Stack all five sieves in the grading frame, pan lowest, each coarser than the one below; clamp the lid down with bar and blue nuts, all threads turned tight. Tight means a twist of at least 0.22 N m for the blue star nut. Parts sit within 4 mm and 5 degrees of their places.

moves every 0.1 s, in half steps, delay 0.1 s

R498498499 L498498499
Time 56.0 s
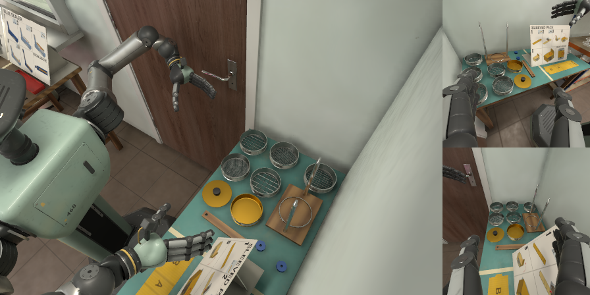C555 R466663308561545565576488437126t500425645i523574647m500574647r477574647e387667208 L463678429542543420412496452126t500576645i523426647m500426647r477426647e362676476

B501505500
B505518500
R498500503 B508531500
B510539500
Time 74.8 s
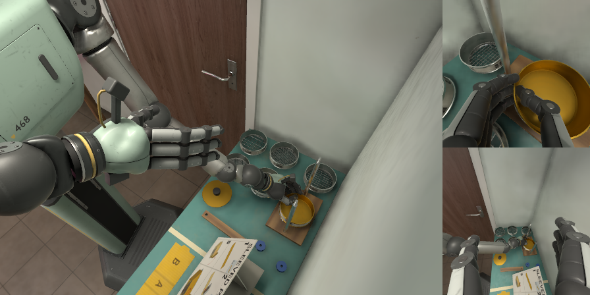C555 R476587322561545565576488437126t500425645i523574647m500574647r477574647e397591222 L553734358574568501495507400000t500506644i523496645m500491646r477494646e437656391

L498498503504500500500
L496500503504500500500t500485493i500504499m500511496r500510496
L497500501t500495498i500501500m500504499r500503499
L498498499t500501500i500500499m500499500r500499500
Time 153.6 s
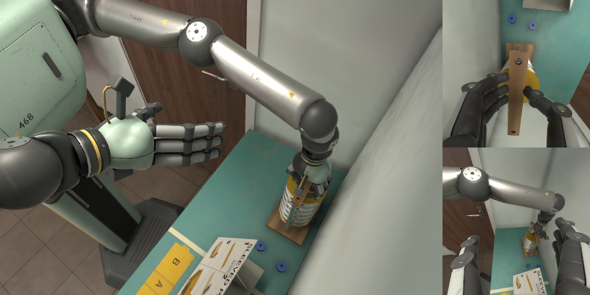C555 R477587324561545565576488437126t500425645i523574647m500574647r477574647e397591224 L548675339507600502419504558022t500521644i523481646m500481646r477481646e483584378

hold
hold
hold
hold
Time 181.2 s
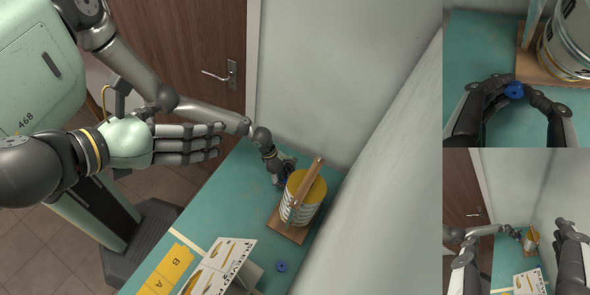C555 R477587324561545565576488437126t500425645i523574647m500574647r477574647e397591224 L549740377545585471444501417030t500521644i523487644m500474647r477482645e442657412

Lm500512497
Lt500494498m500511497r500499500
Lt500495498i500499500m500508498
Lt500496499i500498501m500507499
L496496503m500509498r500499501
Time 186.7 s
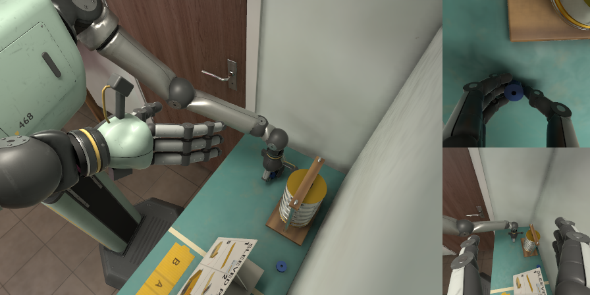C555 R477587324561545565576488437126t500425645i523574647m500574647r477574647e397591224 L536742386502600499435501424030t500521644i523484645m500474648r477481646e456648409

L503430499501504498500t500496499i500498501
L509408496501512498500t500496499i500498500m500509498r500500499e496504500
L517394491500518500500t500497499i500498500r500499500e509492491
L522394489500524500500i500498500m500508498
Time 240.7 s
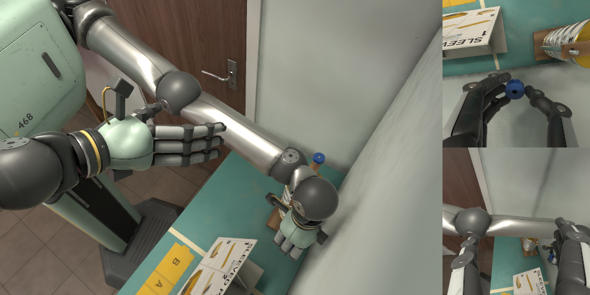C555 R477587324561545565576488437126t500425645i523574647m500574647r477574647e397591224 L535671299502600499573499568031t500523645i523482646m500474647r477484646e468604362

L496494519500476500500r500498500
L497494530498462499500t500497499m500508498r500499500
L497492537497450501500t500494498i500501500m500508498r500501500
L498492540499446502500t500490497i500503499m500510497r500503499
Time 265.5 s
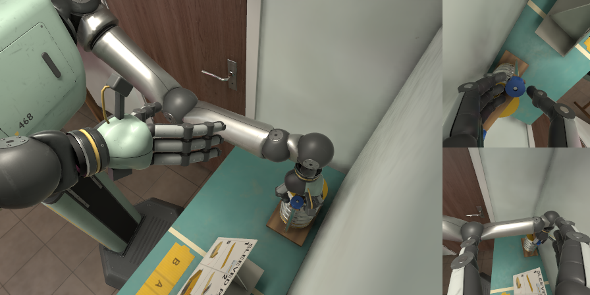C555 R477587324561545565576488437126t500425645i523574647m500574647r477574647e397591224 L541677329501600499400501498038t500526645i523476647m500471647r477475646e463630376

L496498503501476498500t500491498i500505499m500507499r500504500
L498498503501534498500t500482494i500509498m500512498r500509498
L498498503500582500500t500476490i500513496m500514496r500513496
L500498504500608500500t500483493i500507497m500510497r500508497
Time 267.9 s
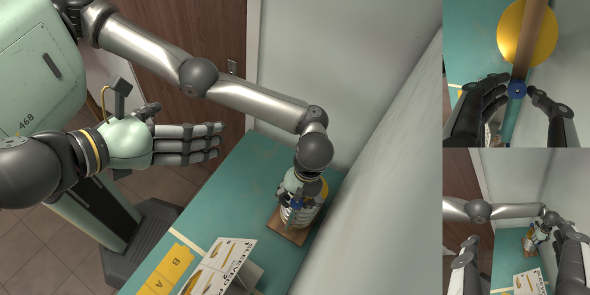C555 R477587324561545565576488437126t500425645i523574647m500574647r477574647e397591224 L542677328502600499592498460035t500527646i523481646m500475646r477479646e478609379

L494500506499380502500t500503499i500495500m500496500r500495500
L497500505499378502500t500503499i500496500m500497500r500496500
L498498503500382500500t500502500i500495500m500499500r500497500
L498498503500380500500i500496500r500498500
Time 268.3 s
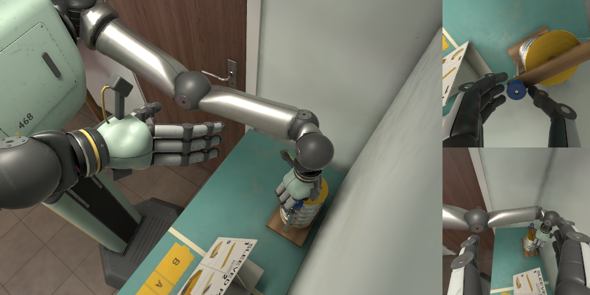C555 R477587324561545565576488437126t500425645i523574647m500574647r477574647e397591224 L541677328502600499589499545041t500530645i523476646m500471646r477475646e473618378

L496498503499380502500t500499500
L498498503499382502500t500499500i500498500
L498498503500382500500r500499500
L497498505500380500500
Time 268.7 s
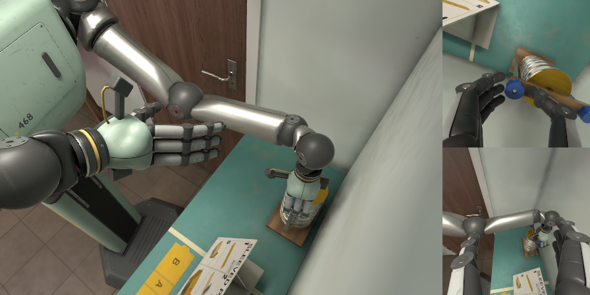C555 R477587324561545565576488437126t500425645i523574647m500574647r477574647e397591224 L541677328501600499519501598041t500530645i523473646m500472646r477473646e467625377

L498498503500382500500
L498498503500382500500m500501500
L498500503500380500500
L498500503498380499500t500499500
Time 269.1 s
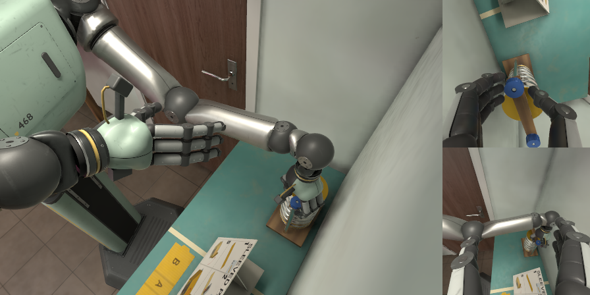C555 R477587324561545565576488437126t500425645i523574647m500574647r477574647e397591224 L541677328501600499435501576041t500530645i523473646m500471646r477473646e464629377

L500498504498380499500t500495500i500504500m500501500r500503500
L497498505500382500500m500499500r500504500
L498498503500398500500t500495500m500499500
L498498503500422500500i500503500r500504500
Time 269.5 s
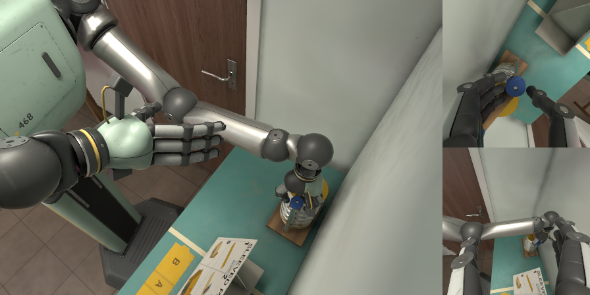C555 R477587324561545565576488437126t500425645i523574647m500574647r477574647e397591224 L541677329502600499400502498037t500526645i523476646m500471647r477475646e463630376

L499498502500476500500t500494499m500504500r500501500
L499498502500534500500t500486495i500506499m500509498r500505499
L499498502500580500500t500478491i500510497m500513497r500509497
L500498504501608498500t500480492i500508498r500508498
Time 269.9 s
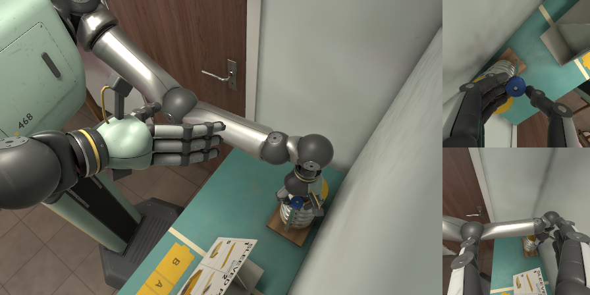C555 R477587324561545565576488437126t500425645i523574647m500574647r477574647e397591224 L541677328502600500400501495031t500523644i523480646m500474646r477479646e463629376

L500496504499618497500t500487495i500504499m500510498r500504499
L501496503498620499500t500492498i500501500m500507499r500498501
L499498502500622500500t500494498i500501500m500507499
L497498501500622500500t500495499i500500501m500506499r500496501
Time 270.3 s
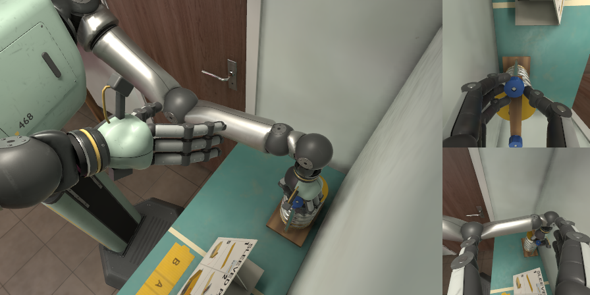C555 R477587324561545565576488437126t500425645i523574647m500574647r477574647e397591224 L541677329502600499431502573030t500521644i523481645m500473646r477484644e463630377

L495498502502622501500t500496499i500499500r500497501
L493498501503622499500t500497499m500506499
L492498502501622498500t500498500i500499500m500505499r500498501
L492496502500618500500
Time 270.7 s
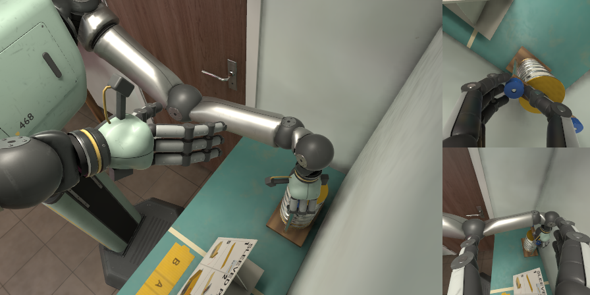C555 R477587324561545565576488437126t500425645i523574647m500574647r477574647e397591224 L542678328503600499516500599032t500522644i523481646m500473647r477480645e466627377

L494498503502618501500m500506498
L496498503500620500500m500505499e531458506
L496498503500620500500i500499500r500499500
L495498502501618498500t500497499m500503500
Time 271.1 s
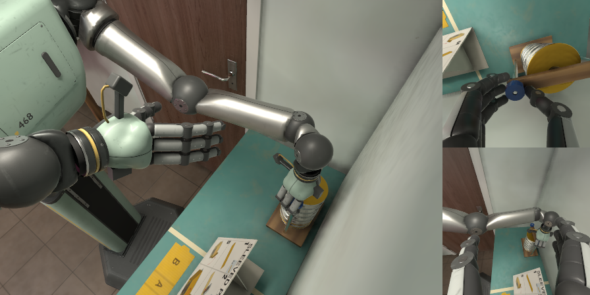C555 R477587324561545565576488437126t500425645i523574647m500574647r477574647e397591224 L541678329502600499587499550031t500523645i523480646m500475646r477480646e470621378

L495498502501620498500m500502500
L493498501502616501500t500497499m500501500r500499500
L492496502502600501500t500498500
L492498502500580500500t500499500m500499500r500501500
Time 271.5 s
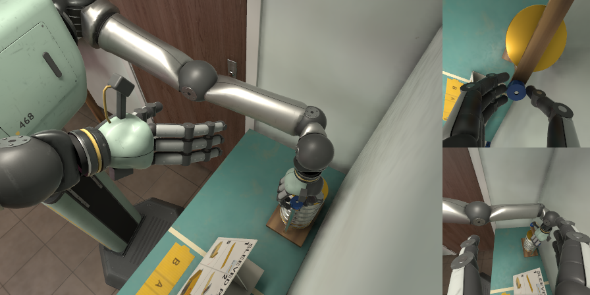C555 R477587324561545565576488437126t500425645i523574647m500574647r477574647e397591224 L542677328502600500594498465032t500526646i523479646m500476646r477478646e477611379

L492498502500548500500t500499500r500499500
L494498503500518500500t500499499i500499500m500498500
L494498503t500499499i500498500m500498500r500498500
Lt500500499i500497500m500497500r500497500
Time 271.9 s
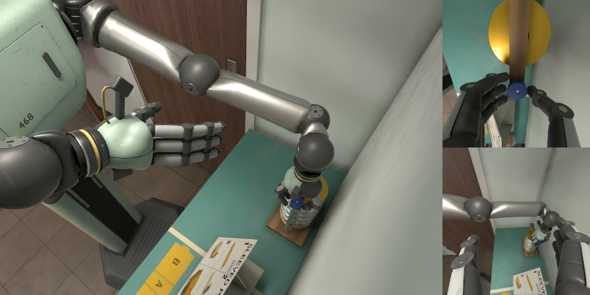C555 R477587324561545565576488437126t500425645i523574647m500574647r477574647e397591224 L542678328502600499579498438036t500528646i523479646m500474646r477478646e478607379

Lt500502499i500496500m500496500r500496500
Lm500497500
Lt500502500m500499500
L495496504500476500500t500501500m500502500e496512500
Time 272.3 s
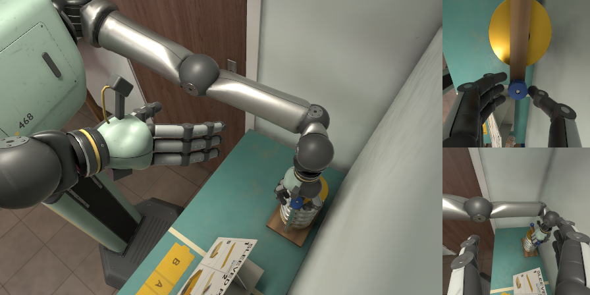C555 R477587324561545565576488437126t500425645i523574647m500574647r477574647e397591224 L541678328502600499579498439041t500530645i523475646m500471646r477474646e478607379

L494496503498448499500i500499500
L494498503498418499500i500498500r500499500
L496496503500394500500
L495498504499382502500e478538494
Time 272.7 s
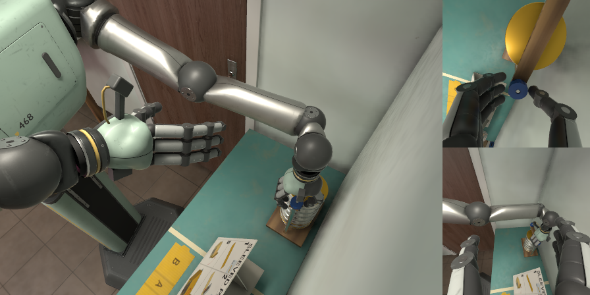C555 R477587324561545565576488437126t500425645i523574647m500574647r477574647e397591224 L541677328503600499598497481040t500530645i523474646m500473646r477473646e476612379

L495498504499380502500m500499500
L495498504499380502500t500499499
L498498503498384499500i500499500r500499500
L498500503498384499500t500499500
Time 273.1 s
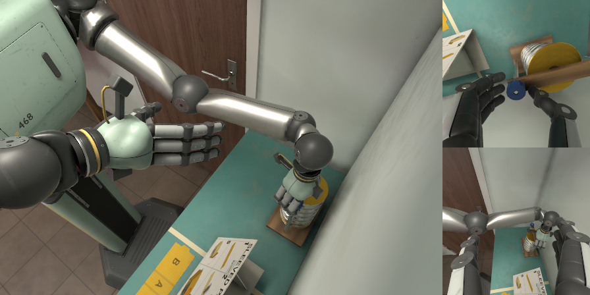C555 R477587324561545565576488437126t500425645i523574647m500574647r477574647e397591224 L541677328502600499576499566040t500530645i523473646m500472646r477473646e471620378

L498498503499382502500
L498498503499382502500
L498498503500382500500
L498498503498380499500
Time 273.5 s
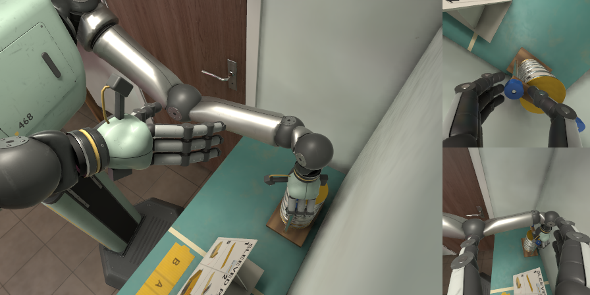C555 R477587324561545565576488437126t500425645i523574647m500574647r477574647e397591224 L541677328502600499497501600040t500529645i523472646m500471646r477472646e466627377

L498498503498382499500m500501500
L498500503499380502500
L500498504499380502500t500499500m500501500
L498498503498384499500t500495500i500503501m500501500r500504501
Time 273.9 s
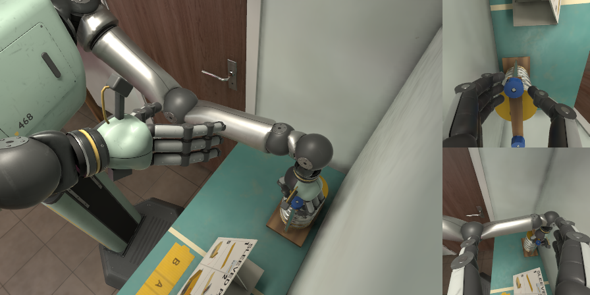C555 R477587324561545565576488437126t500425645i523574647m500574647r477574647e397591224 L541677328502600499419502559041t500529645i523472646m500471647r477472646e463630377

L498500503498384499500i500504501m500499500
L498500503500398500500t500495500i500504500m500499500r500504500
L498498503500424500500t500498500i500501500m500502500r500501500
L498498503500472500500t500491498i500505499m500507499r500505499
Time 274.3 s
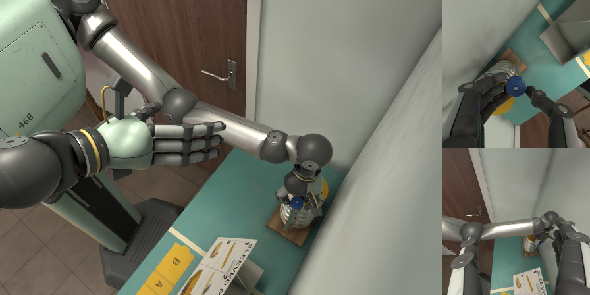C555 R477587324561545565576488437126t500425645i523574647m500574647r477574647e397591224 L541678328502600499401502484036t500525645i523476647m500471647r477476647e463630376

L499498502500526500500t500483494i500508498m500511498r500509498
L499498502501570498500t500480492i500510497m500511497r500510497
L499496502501600498500t500487495i500505498m500507498r500505498
L501496503501614498500t500493498i500501500m500506499r500500501
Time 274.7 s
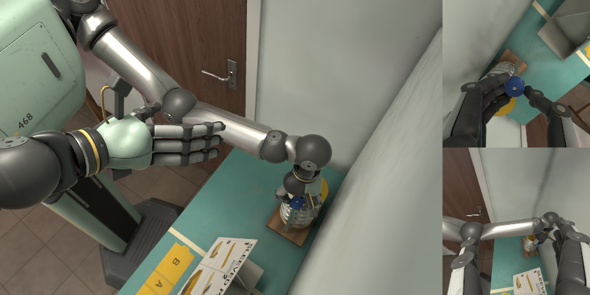C555 R477587324561545565576488437126t500425645i523574647m500574647r477574647e397591224 L541678329502600500400502510029t500520644i523481645m500474646r477484645e463630376

L499496502500616500500t500498500i500500501m500505500r500496502
L497496501500616500500t500499500i500499501
L494498499500614500500t500499500m500504499r500497500
L493498501502616501500t500499500r500498500
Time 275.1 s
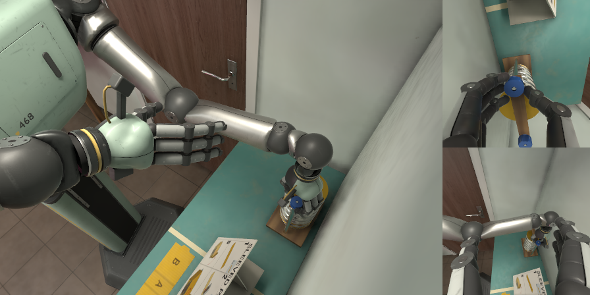C555 R477587324561545565576488437126t500425645i523574647m500574647r477574647e397591224 L542678329503600499442502582031t500521644i523479646m500473647r477481646e463630377

L491498500503616499500t500501500i500499500m500504499r500498500
L493498501501614498500
L496498503500616500500
L498498503502612501500t500498500m500505500
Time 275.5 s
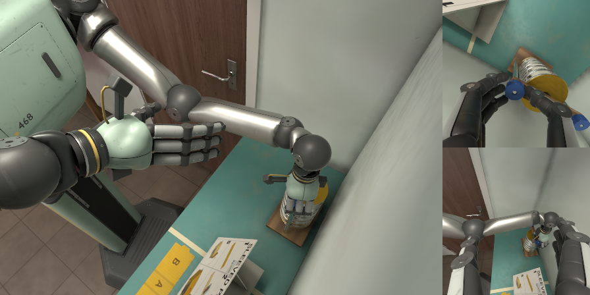C555 R477587324561545565576488437126t500425645i523574647m500574647r477574647e397591224 L541678328503600499525500597032t500523645i523479646m500474647r477480646e466628377

L498498503502614501500t500495499i500501500m500504499r500501500
L499498502500612500500t500493498
L497496501500614500500t500494498m500502499
L496496500501614498500t500496499e528456507
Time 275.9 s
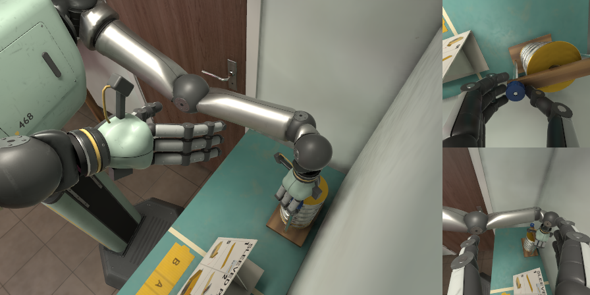C555 R477587324561545565576488437126t500425645i523574647m500574647r477574647e397591224 L541678329503600499589498545030t500524645i523479646m500476646r477480646e471620378

L493496501501612498500m500501500r500499500
L493496501500596500500t500496499i500499500
L493498501502572501500m500501500
L492498502500542500500t500494498i500500499
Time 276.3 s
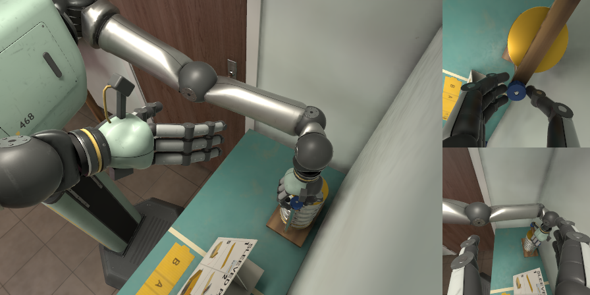C555 R477587324561545565576488437126t500425645i523574647m500574647r477574647e397591224 L542678329503600499596497471032t500525645i523479646m500476646r477480646e476612379

Lt500493498i500501500m500502500r500501500
Lt500491498
Li500502500m500503500r500502500
Lt500489497m500503499
L491498500t500482494i500506498m500508498r500506498
L490498497t500473489i500510497m500513496r500510497
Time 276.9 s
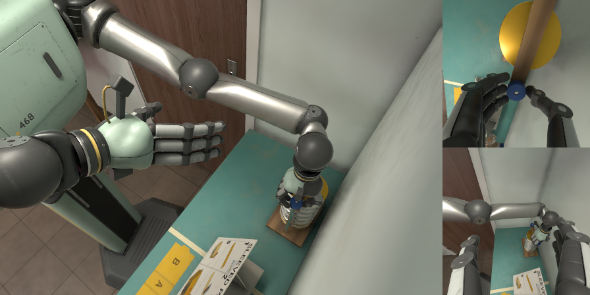C555 R477587324561545565576488437126t500425645i523574647m500574647r477574647e397591224 L542678329503600499591497459030t500525645i523481646m500477647r477481646e477610380

L491500495500500500500t500472487i500510496m500514495r500510496
L495500497t500474489i500507498m500517495r500509497
L496504500500504500500t500478490i500503499m500517495
L495508502500512500500t500479492i500500501r500508498
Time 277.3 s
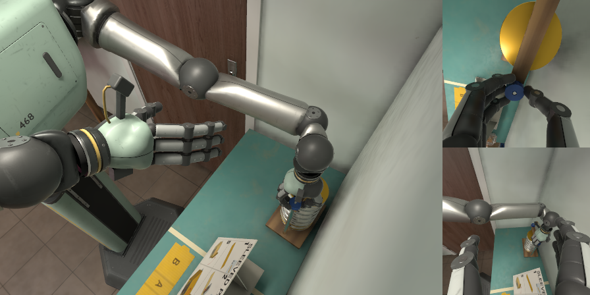C555 R477587324561545565576488437126t500425645i523574647m500574647r477574647e397591224 L542678328502600499591498459028t500521644i523490643m500475646r477484645e477609379

L492508502501528498500t500480492i500498501m500516496r500507498
L492508502501542498500t500481493
L490508501500550500500t500482493m500515496r500506498
L490508501500550500500i500498501r500505499
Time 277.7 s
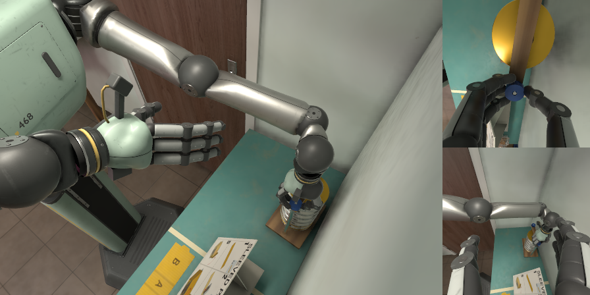C555 R477587324561545565576488437126t500425645i523574647m500574647r477574647e397591224 L542678327503600499581497441028t500521645i523490643m500475646r477484645e478607379

L490508501501552498500t500483494m500514497
L489508503501550498500
L489508503502534501500
hold
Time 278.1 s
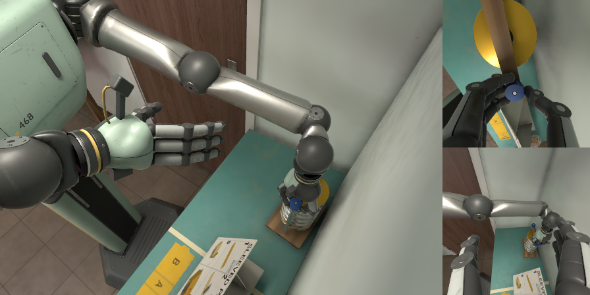C555 R477587324561545565576488437126t500425645i523574647m500574647r477574647e397591224 L542678327503600499552498415029t500521645i523488644m500475646r477484645e479604378

Lt500484494r500504499
Lt500485495i500499500
L493508505m500514496
L493506505t500490497m500510498r500503499
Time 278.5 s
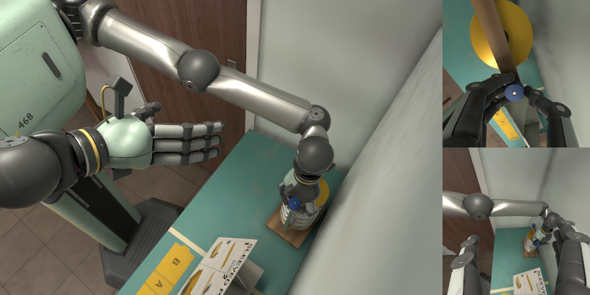C555 R477587324561545565576488437126t500425645i523574647m500574647r477574647e397591224 L541678327502600499547499412029t500521645i523488644m500475647r477483645e479603378

L494502503t500497499m500503500r500501500
L494498503t500501500m500499500r500499500
hold
L496498503t500501500i500499500m500499500r500499500
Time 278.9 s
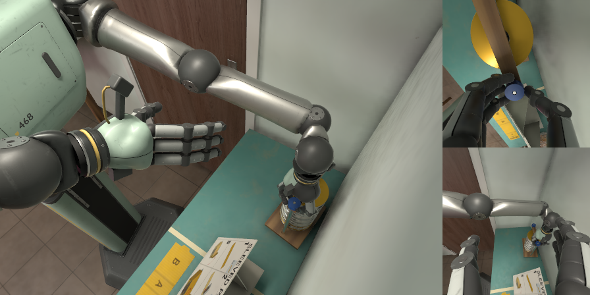C555 R477587324561545565576488437126t500425645i523574647m500574647r477574647e397591224 L541678327502600500547499412032t500523645i523487644m500473647r477482646e479603378

Li500498500m500499500r500499500
Lt500503500i500496500m500497500r500496500
Lt500508499i500488501m500493499r500490500
Lt500508500i500486502m500492500r500489501
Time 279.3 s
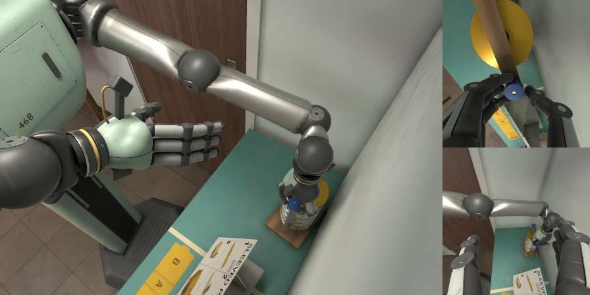C555 R477587324561545565576488437126t500425645i523574647m500574647r477574647e397591224 L541678327502600499547499412036t500524645i523485644m500471647r477480646e479603378

Li500488502m500496500r500492501
Li500493501m500499500
Lm500502500
Li500498500m500503500
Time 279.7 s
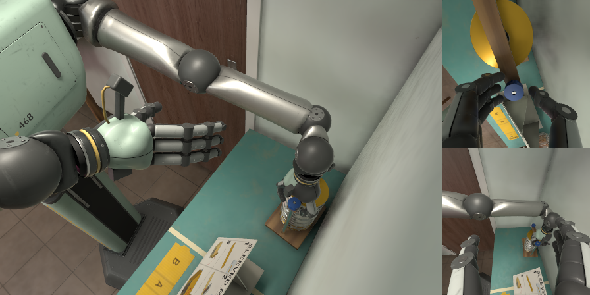C555 R477587324561545565576488437126t500425645i523574647m500574647r477574647e397591224 L541678327502600499547499412048t500531645i523471646m500466647r477471646e479603378

Lm500504500
hold
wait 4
L493496505
hold
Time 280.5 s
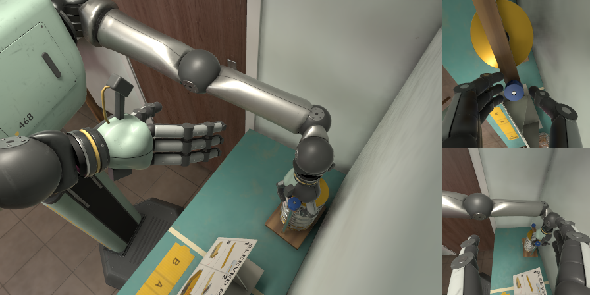C555 R477587324561545565576488437126t500425645i523574647m500574647r477574647e397591224 L541678327502600499547499412044t500531645i523470646m500470647r477470646e479603378

hold
L495498504498496499500t500499500
L493496508498478499500t500498500m500501500r500501500e497516505
L491494511498454499500t500493499i500503500m500504500r500503500
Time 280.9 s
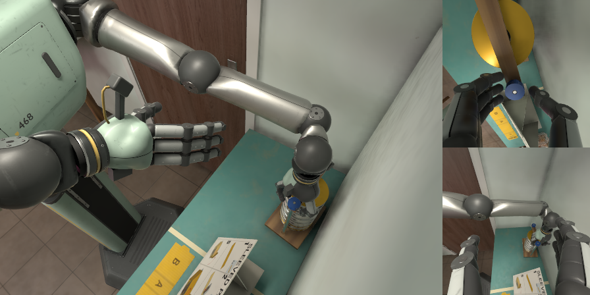C555 R477587324561545565576488437126t500425645i523574647m500574647r477574647e397591224 L541678327502600499550498413044t500531645i523470646m500470647r477471646e479604378

L492496509499422502500t500499500i500500501m500501500r500501500
L494498506499398502500t500494499i500503500m500504500r500503500
L496498503499390502500t500502500i500501500m500501500r500500501e487530499
L496498503497388501500i500501500r500499500
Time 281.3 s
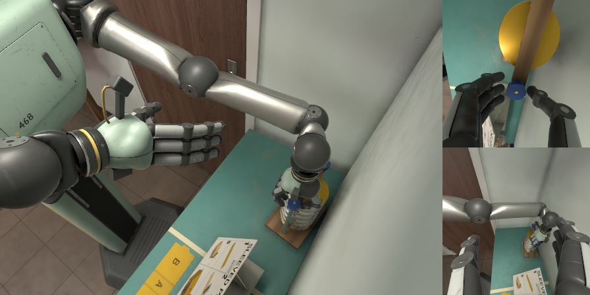C555 R477587324561545565576488437126t500425645i523574647m500574647r477574647e397591224 L540677328503600499591497459037t500527645i523472647m500473647r477473646e478608379

L494498503497390501500m500499500r500499500
L495498504499386502500
L496498503499388502500
L498498503499388502500
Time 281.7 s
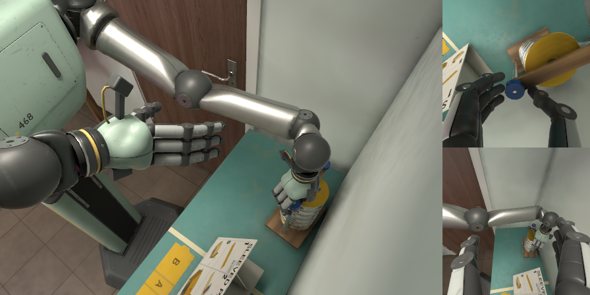C555 R477587324561545565576488437126t500425645i523574647m500574647r477574647e397591224 L540677328502600499591498542039t500529645i523472647m500472647r477472647e473617378

L498498503497388501500
L496498503498388499500t500499500i500502500r500502500
L498500503500390500500t500496500i500505500r500505500
L498500503499394502500i500505500r500505500
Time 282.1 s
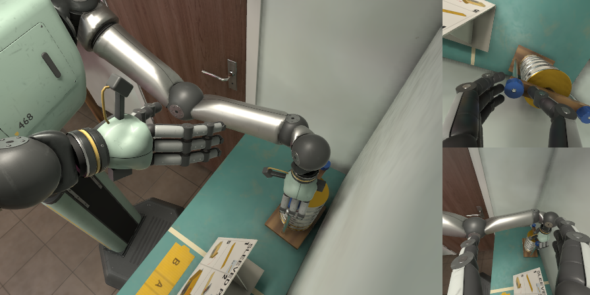C555 R477587324561545565576488437126t500425645i523574647m500574647r477574647e397591224 L540677328503600499529500596040t500529645i523473647m500471647r477473647e467625377

L498500503497412501500t500496500i500504500r500505500
L498498503498440499500t500498500i500501500m500502500r500501500
L498498503501492498500t500489497i500506498m500508498r500506498
L496496503501544498500t500481493i500511497m500513497r500510497
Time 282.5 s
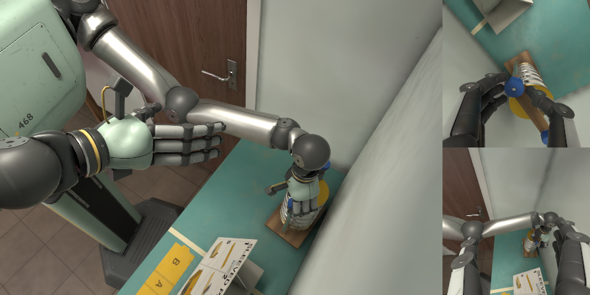C555 R477587324561545565576488437126t500425645i523574647m500574647r477574647e397591224 L540677328503600499474502597036t500525645i523477647m500472647r477477647e464629377

L498496503501586498500t500479491i500512496m500514496r500511496
L496496503501608498500t500488496i500505499m500511498r500505499
L495496502501618498500t500493498i500501500m500510498r500500501
L495496502503620499500t500495499i500500501m500509499r500497502
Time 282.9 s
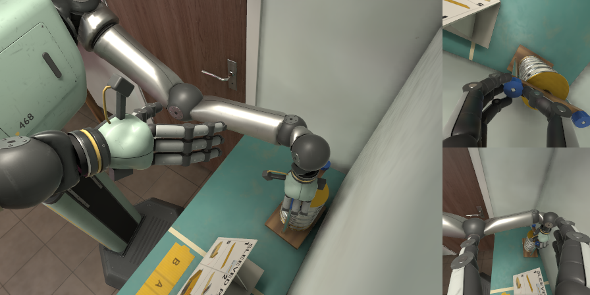C555 R477587324561545565576488437126t500425645i523574647m500574647r477574647e397591224 L540678328503600499539500592030t500520643i523484645m500472647r477487644e466626377

L494496503503620499500t500497500i500499501m500508499r500497502e534454505
L494498503503616499500t500498500m500507499r500496501
L496498503500596500500t500499500i500498501m500506499
L495498504500570500500t500497499i500499500m500506499r500499500
